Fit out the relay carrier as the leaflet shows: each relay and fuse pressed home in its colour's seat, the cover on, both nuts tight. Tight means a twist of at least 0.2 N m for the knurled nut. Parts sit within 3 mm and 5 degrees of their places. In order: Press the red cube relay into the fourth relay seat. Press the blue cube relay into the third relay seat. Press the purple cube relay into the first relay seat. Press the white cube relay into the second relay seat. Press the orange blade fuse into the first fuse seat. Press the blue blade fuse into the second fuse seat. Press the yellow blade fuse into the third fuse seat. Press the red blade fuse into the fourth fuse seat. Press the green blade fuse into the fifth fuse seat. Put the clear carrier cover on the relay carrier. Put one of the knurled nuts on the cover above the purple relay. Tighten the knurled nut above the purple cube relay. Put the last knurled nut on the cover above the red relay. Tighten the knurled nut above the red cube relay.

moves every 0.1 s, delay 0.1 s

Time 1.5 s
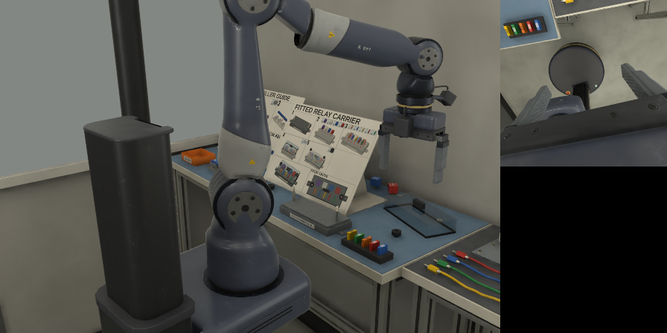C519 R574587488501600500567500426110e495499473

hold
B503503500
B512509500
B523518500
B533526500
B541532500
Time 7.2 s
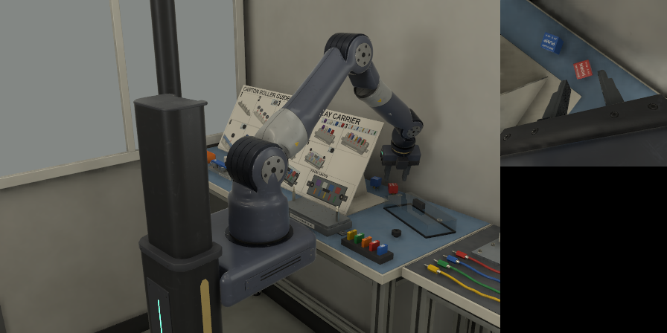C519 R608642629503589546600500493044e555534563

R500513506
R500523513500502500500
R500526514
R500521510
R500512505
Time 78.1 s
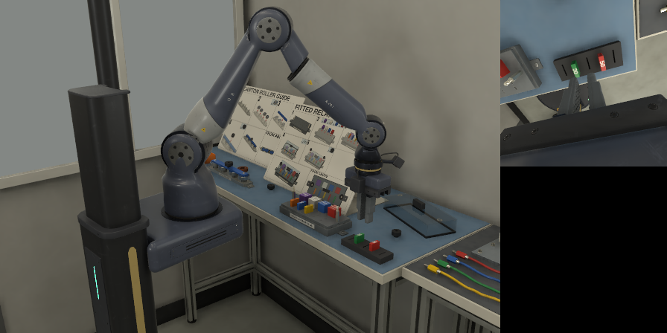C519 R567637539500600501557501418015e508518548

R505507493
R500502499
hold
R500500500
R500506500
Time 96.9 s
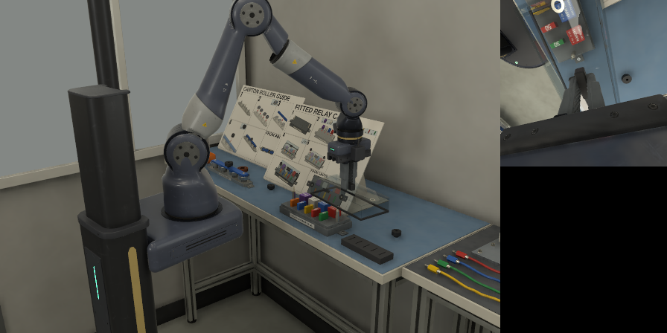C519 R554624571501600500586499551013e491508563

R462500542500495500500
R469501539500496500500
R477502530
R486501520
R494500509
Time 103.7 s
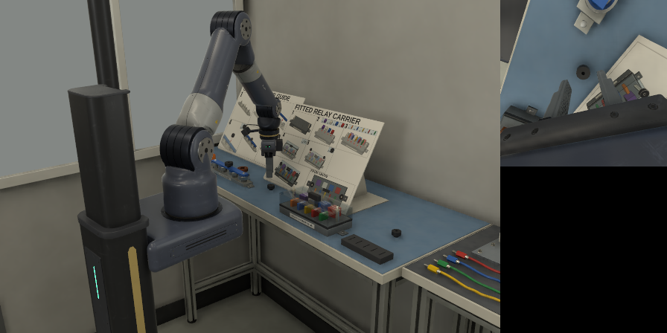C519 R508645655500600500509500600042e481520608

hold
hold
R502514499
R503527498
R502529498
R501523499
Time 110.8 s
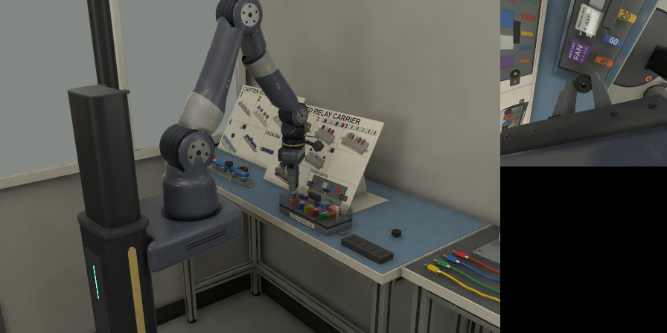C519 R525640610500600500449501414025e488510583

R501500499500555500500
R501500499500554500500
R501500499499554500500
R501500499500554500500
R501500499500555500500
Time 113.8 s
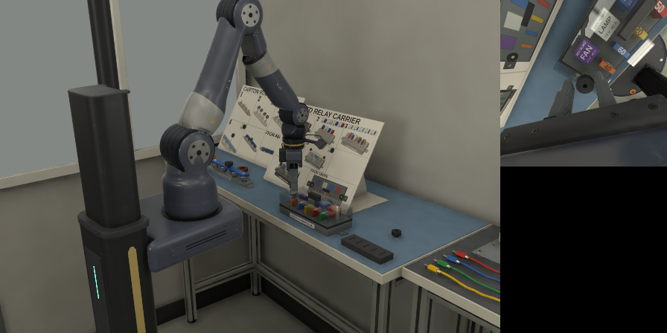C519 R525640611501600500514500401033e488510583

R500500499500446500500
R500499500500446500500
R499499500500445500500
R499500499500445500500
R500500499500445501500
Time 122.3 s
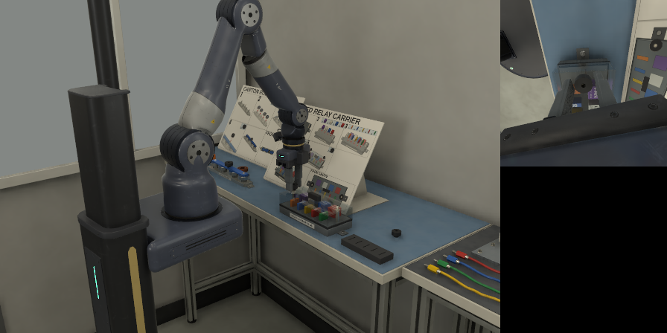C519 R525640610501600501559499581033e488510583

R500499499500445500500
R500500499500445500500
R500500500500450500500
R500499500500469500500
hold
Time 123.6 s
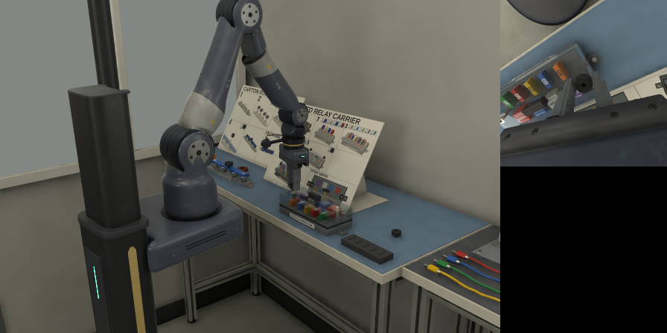C519 R525640610501600500463500593025e488510583

hold
hold
R500500500500512500500
R500500500500534500500
R500500500500550500500
R500500500500555500500
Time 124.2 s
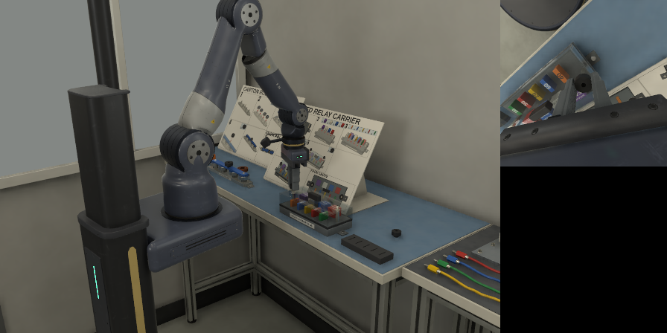C519 R525640610501600500496500600025e488510583

R500500500500555500500
R500500500500555500500
R500500500500554500500
R500500500500554500500
R500500500500555500500
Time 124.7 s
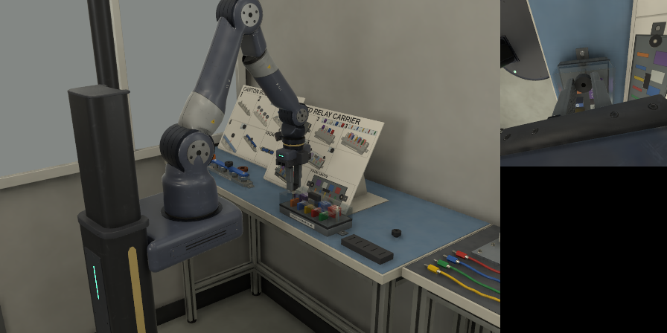C519 R525640610500600501583499555025e488510583

R500500500500555500500
R500500500500555500500
R500500500500555499500
R500500500500554500500
R500500500500554500500
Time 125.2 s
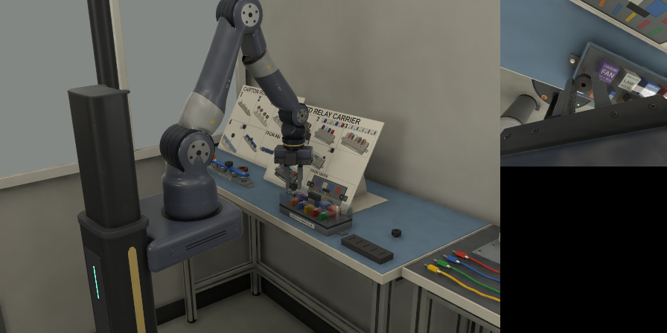C519 R525640610501600501590500455025e488510583

R500500500500554500500
R500500500500554500500
R500500500499554500500
R500500500499555500500
R500500500500555500500
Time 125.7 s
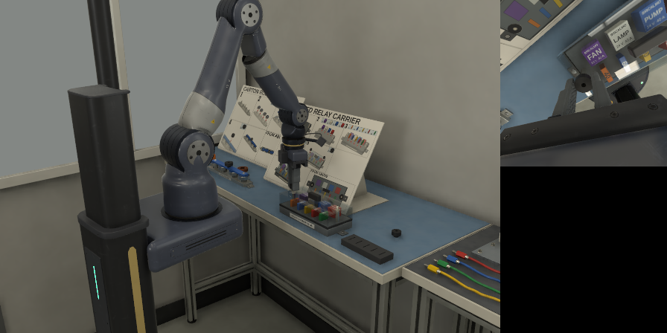C519 R525640610500600501519501402025e488510583

R500500500500555499500
R500500500500555500500
R500500500500554500500
R500500500500554500500
R500500500500555500500
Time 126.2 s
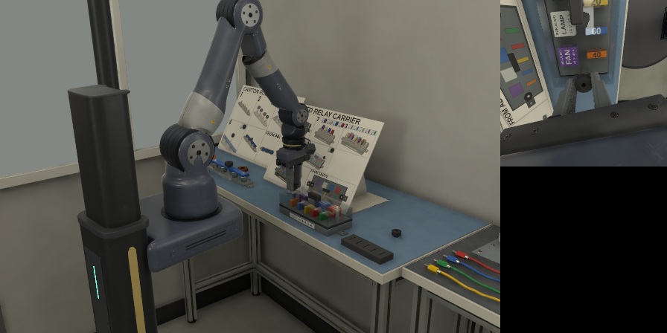C519 R525640610500600501419501442025e488510583

R500500500500555500500
R500500500500555500500
R500500500500554500500
R500500500500555500500
R500500500500542500500
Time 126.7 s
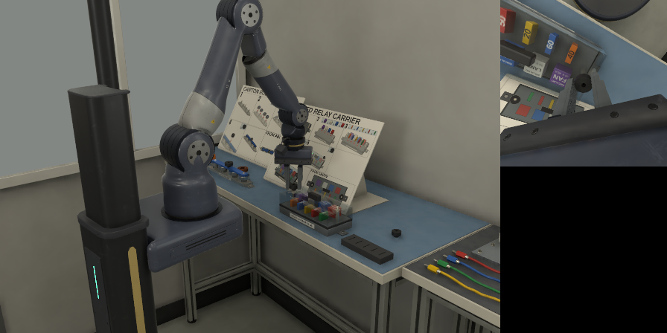C519 R525640610501600501408500540025e488510583

R500500500500521500500
hold
hold
R500500500500500500510
R500500500500500500508
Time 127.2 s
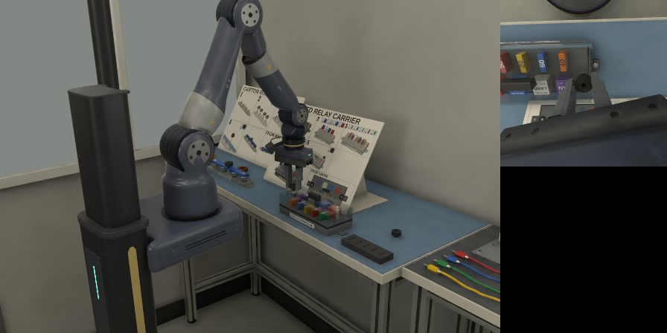C519 R525640610501600501424500565025e488510583

hold
hold
R500500499500496500500
R500500499500477500500
R500499499500457500500
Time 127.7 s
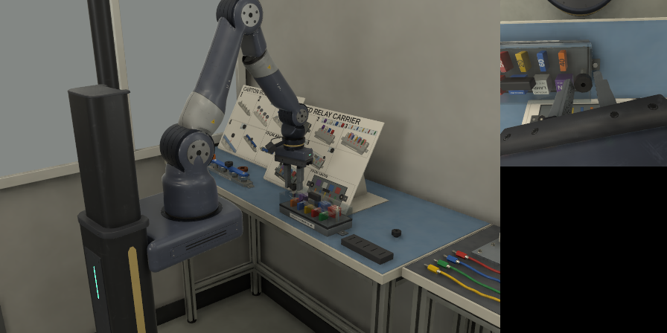C519 R525640610501600501420500560033e488510583

R500499499500447500500
R500499499500445500500
R500500499500445500500
R500500500500446500500
R499500500500446500500
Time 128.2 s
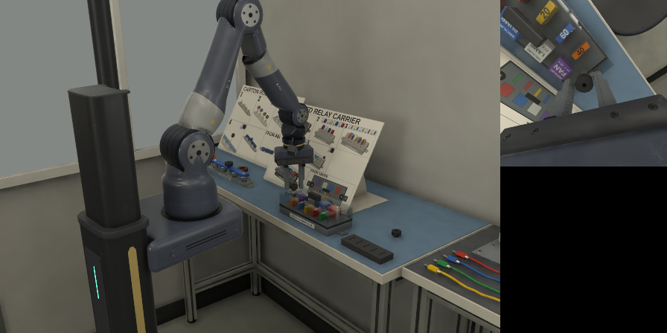C519 R525640610501600501407501464033e488510583

R499499499500446500500
R500499499500446500500
R500500499500446500500
R500500500500446501500
R500500500500446501500
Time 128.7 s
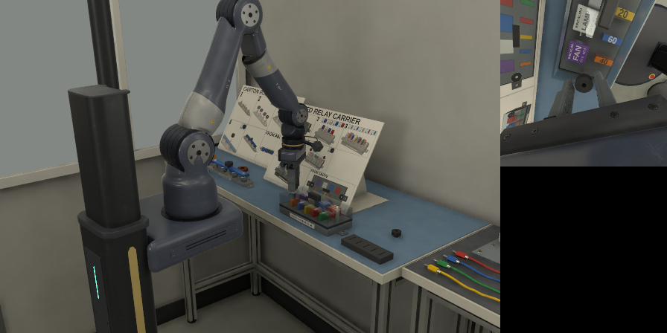C519 R525640610501600501482501402033e488510583

R500500499500445500500
R500500499500445500500
R500499499500445500500
R500499499500446500500
R499499499500446500500
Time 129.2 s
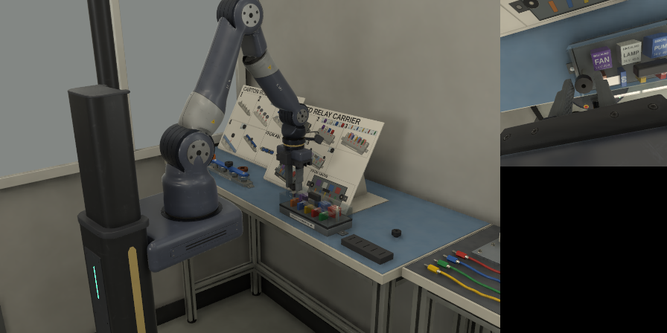C519 R525640610501600500576500435033e488510583

R500500500500446500500
R500500500500445500500
R500500500500445500500
R499499499500445500500
R500499499500446500500
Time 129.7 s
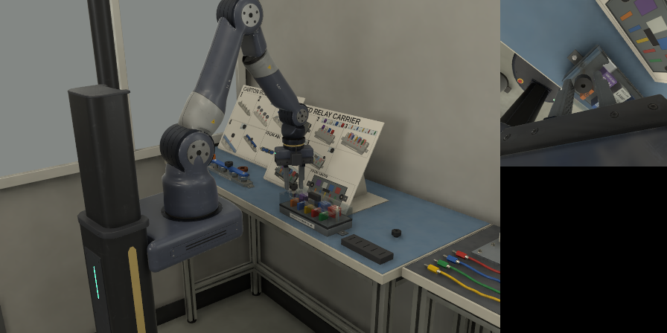C519 R525640610501600500595499532033e488510583

R500500499500446500500
R500500500500446500500
R500500500500446500500
R500499499500445500500
R500499499500445501500
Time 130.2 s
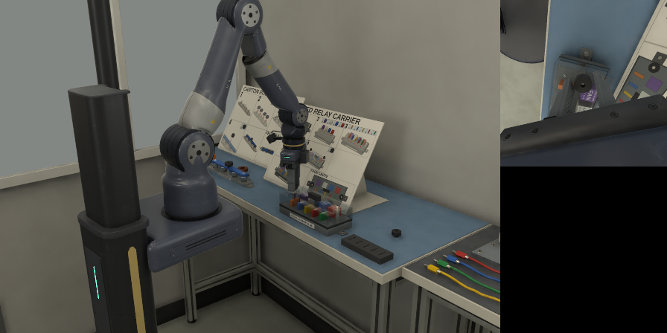C519 R525640610501600500521500598033e488510583

R500500499500449501500
R500500499501469500500
hold
R499499500500499500500
hold
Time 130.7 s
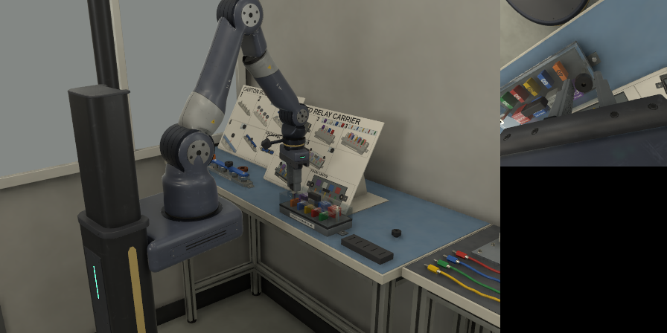C519 R525640610500600501463499593033e488510583

R500500499500500500467
R500500499
hold
hold
R500500500500504500500
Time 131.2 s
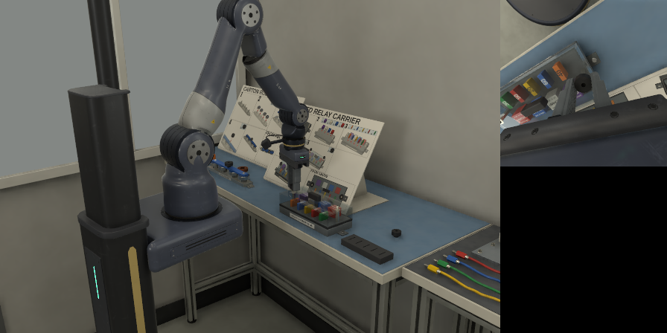C519 R525640610500600501463500593024e488510583

R500500500500523500500
R500500500500543500500
R500500500500553500500
R500500500500554500500
R500500500500555500500
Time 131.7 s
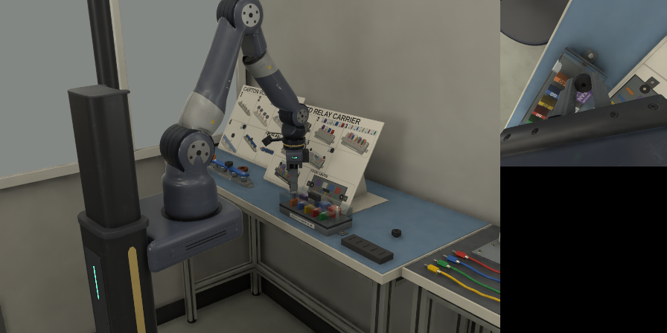C519 R525640610500600501526499597024e488510583

R500500500500556500500
R500500500500555500500
R500500500500554500500
R500500500499555500500
R500500500499556500500
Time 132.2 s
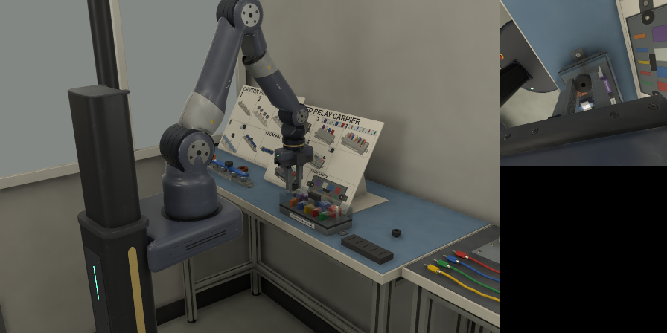C519 R525640610501600501596499527024e488510583

R500500500500555500500
R500500500500554500500
R500500500500554500500
R501500500500556500500
R501500500500555499500
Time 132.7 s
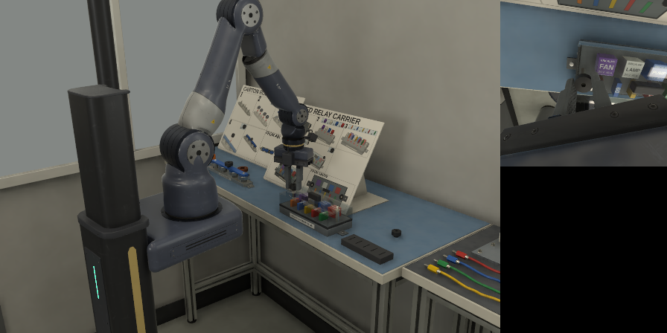C519 R525640610500600500572500431024e488510583

R501500500500555499500
R501500500500554499500
R501500500500555500500
R501500500500554500500
R501500500500554499500
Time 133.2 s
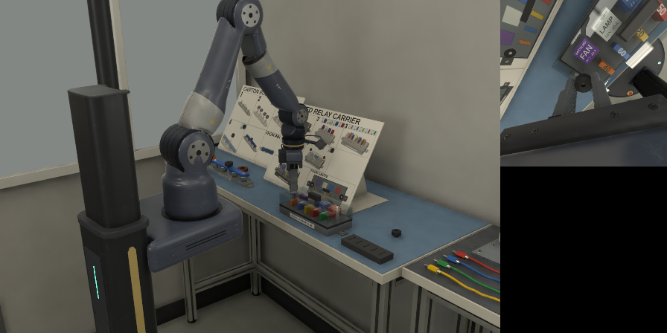C519 R525640610500600500487501401024e488510583

R501500500500555499500
R501500499500555500500
R501500499500555500500
R501500499500555500500
R500500499500555500500
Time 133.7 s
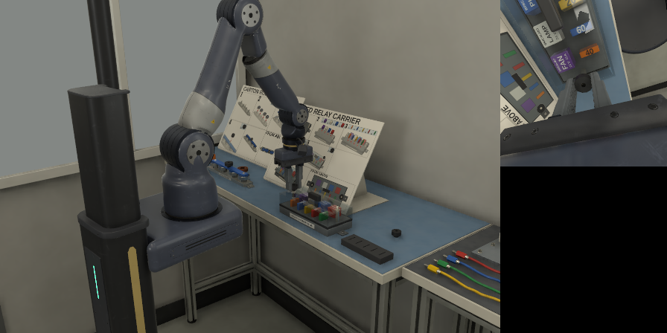C519 R525640610500600501405500470024e488510583

R500500499500555500500
R500500499500555500500
R500500499500551500500
R500500499500532500500
R500500499500511500500
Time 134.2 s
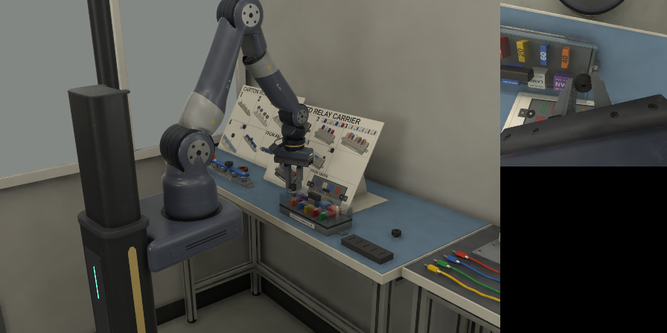C519 R525640610500600501421500562024e488510583

hold
hold
R500500499500500500510
R500500499500500500509
hold
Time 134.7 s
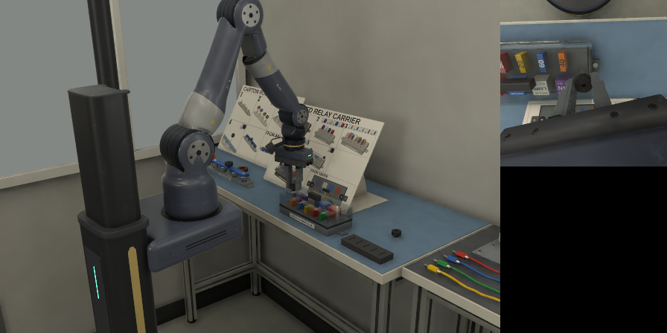C519 R525640610500600501424500565024e488510583

hold
R500499500500496500500
R500499500500478500500
R500499500500458500500
R500500499500449500500
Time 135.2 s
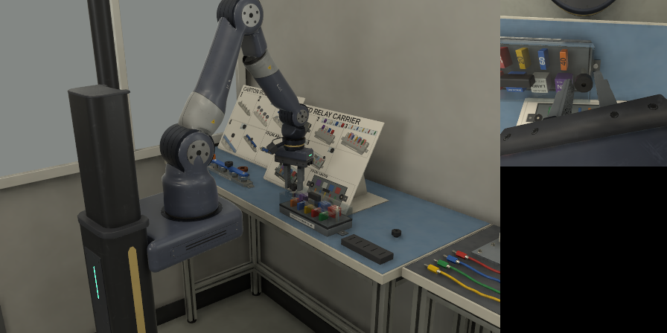C519 R525640610500600501411500545033e488510583

R500500499500447500500
R499500499500447500500
R499499500500447500500
R500499500500448500500
R500500499500448500500
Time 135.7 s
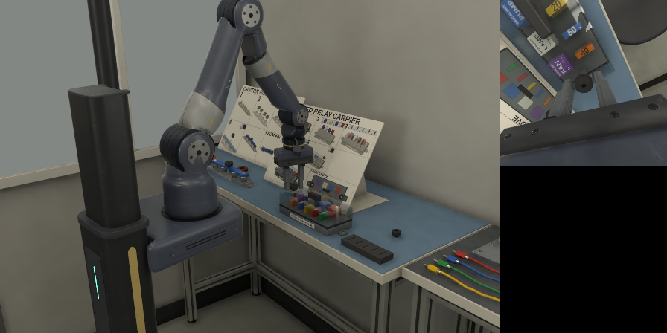C519 R525640610501600500414501449033e488510583

R500500499500448500500
R500499499500447500500
R500499500500448500500
R500500500500447501500
R500500499500447501500
